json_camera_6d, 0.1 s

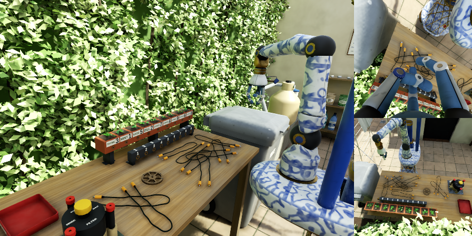R 425 -90 1200, -3 94 33, -61 25 -76, 25, tips 0 29 102, 14 8 147, -14 8 147. Base. Camera 602, 4 -95 -32
{"arm": {"position": [0.425, -0.090, 1.200], "rotation": [0.794, 0.224, -0.565, -0.607, 0.245, -0.756], "gripper": 0.025, "thumb": [0.000, 0.029, 0.102], "index": [0.014, 0.008, 0.147], "middle": [-0.014, 0.008, 0.147]}, "base": [0.000, 0.000, 0.000]}

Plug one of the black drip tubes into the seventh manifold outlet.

{"arm": {"position": [0.382, -0.065, 1.216], "rotation": [0.795, 0.227, -0.563, -0.607, 0.317, -0.729], "gripper": 0.024, "thumb": [0.000, 0.029, 0.102], "index": [0.014, 0.007, 0.147], "middle": [-0.014, 0.007, 0.147]}, "base": [0.000, 0.000, 0.000]}
